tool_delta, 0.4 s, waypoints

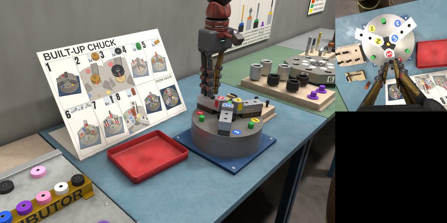R 135 348 803, 0 100 0, -80 0 -59, 19. Camera 507, 0 47 88, 100 -1 0

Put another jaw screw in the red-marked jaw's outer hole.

R496447480500500499505
